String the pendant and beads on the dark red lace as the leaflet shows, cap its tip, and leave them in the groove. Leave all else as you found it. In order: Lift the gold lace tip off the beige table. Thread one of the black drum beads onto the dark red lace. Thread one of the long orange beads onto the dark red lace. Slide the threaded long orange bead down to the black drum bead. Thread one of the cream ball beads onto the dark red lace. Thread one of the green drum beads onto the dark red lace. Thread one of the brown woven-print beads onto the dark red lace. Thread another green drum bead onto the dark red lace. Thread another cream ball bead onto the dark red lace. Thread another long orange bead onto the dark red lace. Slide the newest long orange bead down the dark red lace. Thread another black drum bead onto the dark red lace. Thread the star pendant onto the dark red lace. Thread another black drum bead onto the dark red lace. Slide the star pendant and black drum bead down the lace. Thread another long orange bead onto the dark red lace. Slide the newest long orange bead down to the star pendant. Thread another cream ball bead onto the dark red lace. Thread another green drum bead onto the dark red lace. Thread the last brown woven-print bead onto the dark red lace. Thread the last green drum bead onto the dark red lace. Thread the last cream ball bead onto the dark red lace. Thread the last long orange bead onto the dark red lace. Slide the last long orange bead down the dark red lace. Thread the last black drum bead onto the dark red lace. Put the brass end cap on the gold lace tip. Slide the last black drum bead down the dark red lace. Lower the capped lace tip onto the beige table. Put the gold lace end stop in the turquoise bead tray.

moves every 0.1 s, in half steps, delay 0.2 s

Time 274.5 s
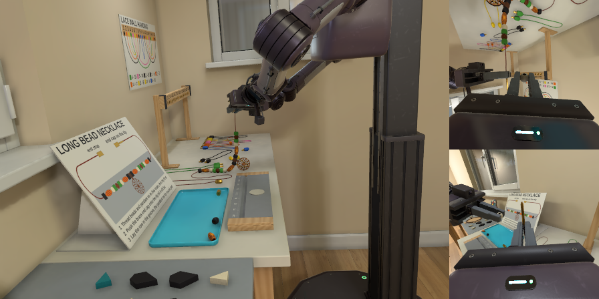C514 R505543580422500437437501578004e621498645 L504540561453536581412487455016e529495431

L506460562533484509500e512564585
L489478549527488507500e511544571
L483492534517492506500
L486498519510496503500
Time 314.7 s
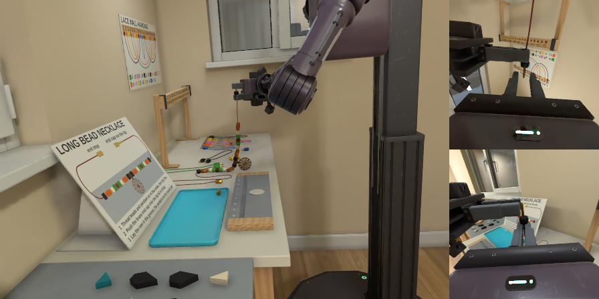C514 R508533580422500437437501578004e622489648 L510523580438504578422498438023e538519453

L487564449463516490500e475436432
L475578446456518486500e470424435
L470586441452520485500e474424444
L470588435450520485500e476434462
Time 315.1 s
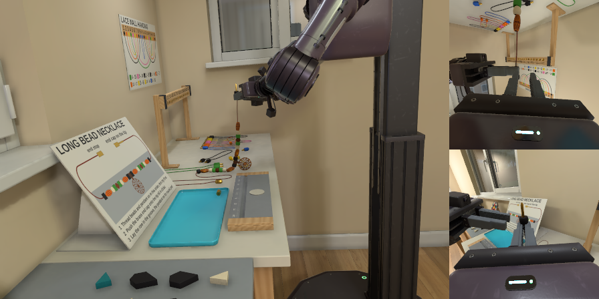C514 R508533580422500437437501578004e622489648 L510534569447528580415489448023e535510439

L469588433448520483500e474444480
L471588432448520483500e468456501
L469588431448520483500e464466518
L469588431448520483500e461476532
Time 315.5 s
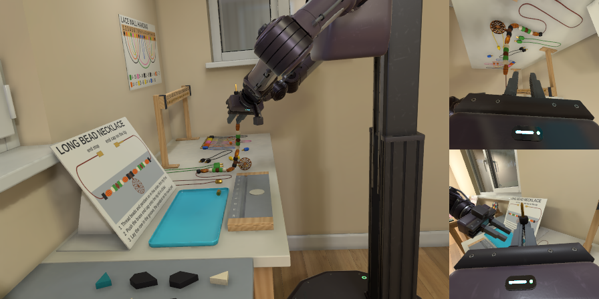C514 R508533580422500437437501578004e622489648 L503554555464562569407483467023e530496430

L469584431448520483500e458482546
L471584430448520483500e455486557
L473580430450520485500e458492566
L474572434454518486500e463496572
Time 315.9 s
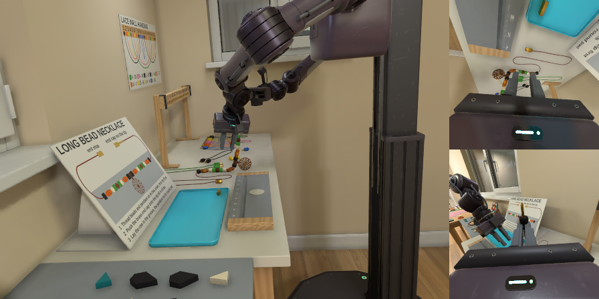C514 R508533580422500437437501578004e622489648 L496574539482588543402486487023e522490436

L476564440458516486500
L481550452465514489500
L488538463473510493500
L491526473482508496500
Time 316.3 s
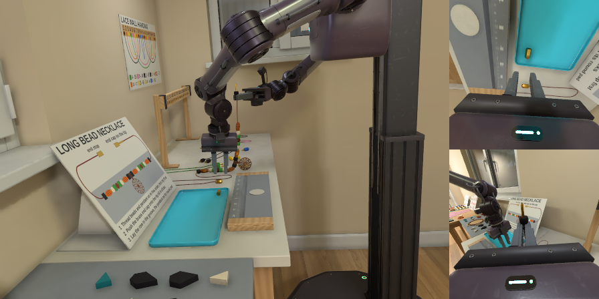C514 R508533580422500437437501578004e622489648 L489589526496599513400495504023e514489451

L494518480488506497500
L497508490494502499500
hold
hold
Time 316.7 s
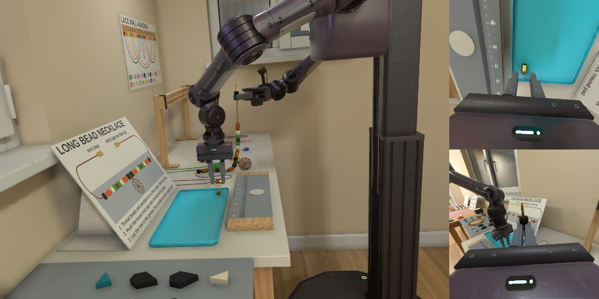C514 R508533580422500437437501578004e622489649 L487595520500600500400500510023e512490459

hold
L502508498
L504518496
L504528496
L502532498
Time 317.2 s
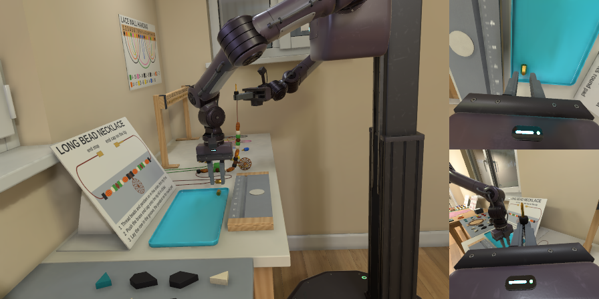C514 R508533580422500437437501578004e622489649 L487596520500600500400500510023e512490460

L502528498
L502520498
L502510498
L502502498500500500484
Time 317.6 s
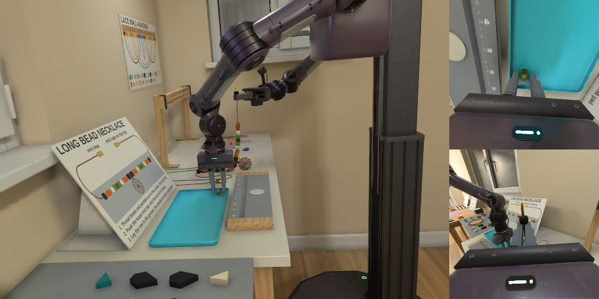C514 R508533580422500437437501578004e622489649 L487602520500600500400500510023e513494462

hold
hold
hold
hold
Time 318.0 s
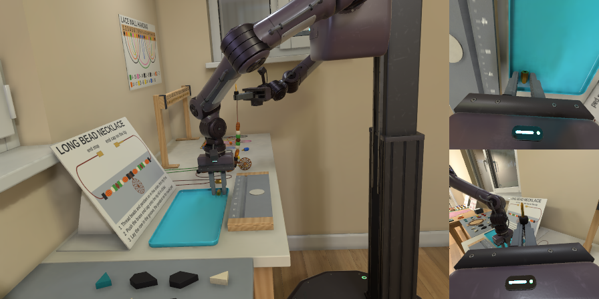C514 R508533580422500437437501578004e622489649 L488604520500600500400500510023e514494463

hold
L502498498
L502490498
L502476500
L505456508506498501500
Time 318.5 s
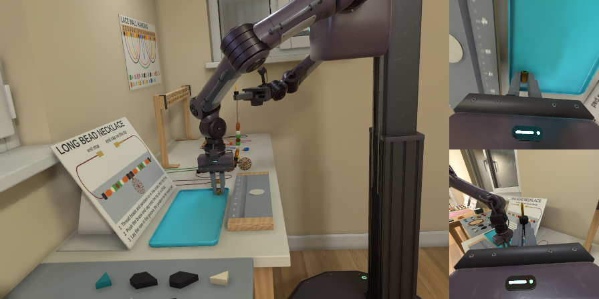C514 R508533580422500437437501578004e622489648 L488604520500600500400500510014e514494463

L510440517513496505500
L517434530523490508500
L523432546533486509500e514484436
L529424555541484512500e521488432
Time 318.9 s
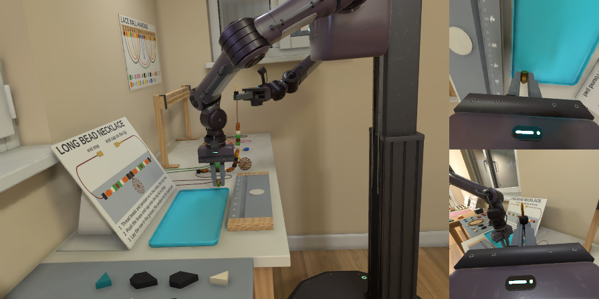C514 R508533580422500437437501578004e622489649 L488595522498600505400498508014e513491457

L530416563546484514500e529494429
L532412565548482513500e534500434
L532410565548482513500
L532410565548482515500
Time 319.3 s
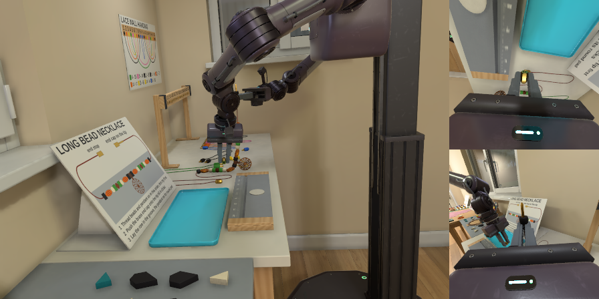C514 R508533580422500437437501578004e622489648 L494578534487594532401489494014e518488442

L530408563550482515500
L530406563550482515500
L532406561550480515500e529526485
L532406561548480515500e522534500
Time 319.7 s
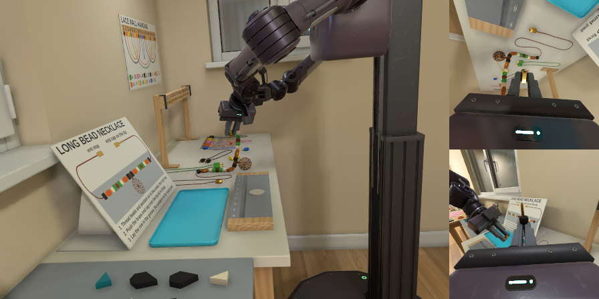C514 R508533580422500437437501578004e622489649 L501558549472574560405484475014e526491431

L532406559548482515500e520548516
L532406559548482515500e516560537
L531408555548482515500e514570557
L527418552544482514500e515572569
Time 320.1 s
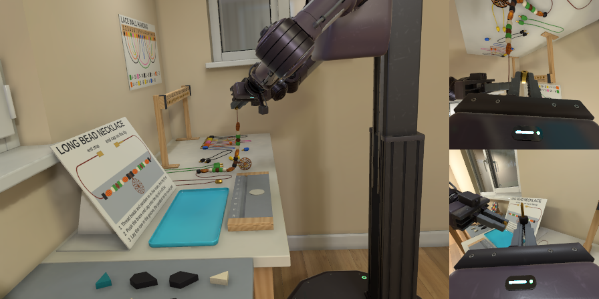C514 R508533580422500437437501578004e622489648 L508537563455545577411487456014e531498431

L519432546537484512500e516566577
L500456544531486511500e513550571
L486478540525490510500e508536562
L483490530517494506500e502520544
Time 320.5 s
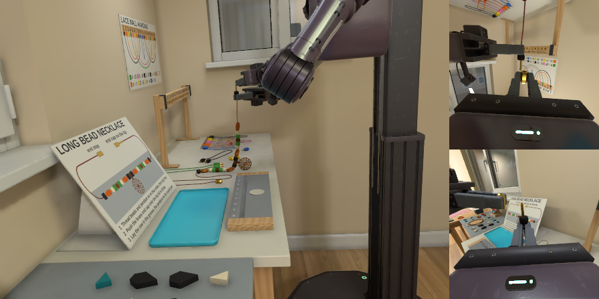C514 R508533580422500437437501578004e622489649 L513518574442514580419496442014e534513445

L486498519508496503500
L495498509504498502500
hold
L504498498
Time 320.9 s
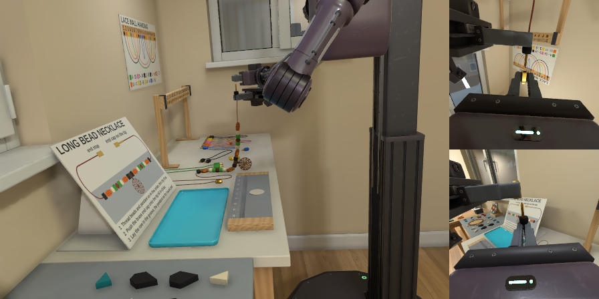C514 R508533580422500437437501578004e622489648 L509516582437501577423500437014e535518455

hold
hold
hold
hold
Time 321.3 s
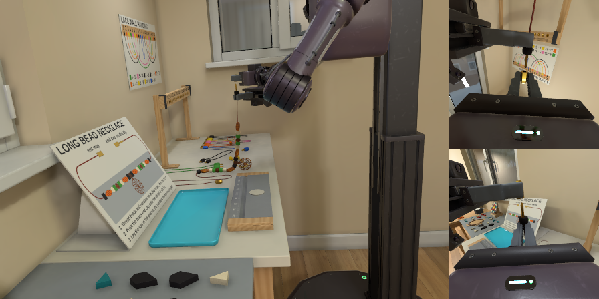C514 R508533580422500437437501578004e622489648 L509516582437500577423500437014e535518455

L500506498
L500514498
L500516498
L502514498
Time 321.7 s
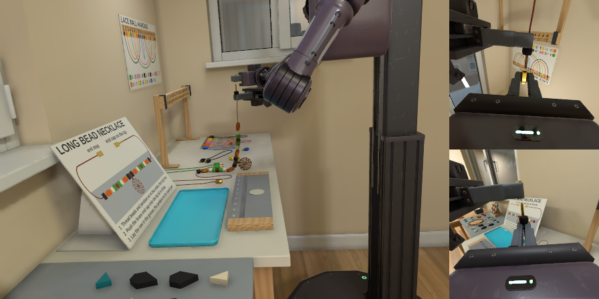C514 R508533580422500437437501578004e622489648 L509516582437500577423500437014e535518455

L504508498
hold
L502500498
hold
